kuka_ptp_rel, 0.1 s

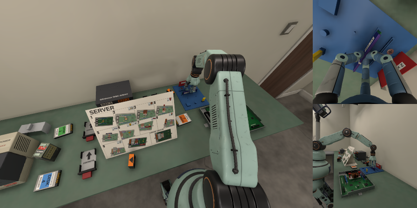R joints 21 55 64 2 56 -23, 590 -238 37, 0 0 -100, 100 0 0, 0, tips 0 -10 145, 5 6 144, -4 6 145. Torso joints 300. Base. Camera 43 190 695, 59 -17 -79, -27 -96 0

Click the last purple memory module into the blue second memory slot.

PTP_REL {A1 0.02, A2 -0.75, A3 0.20, A4 -0.02, A5 0.54, A6 0.01}
GRIP(51.8)
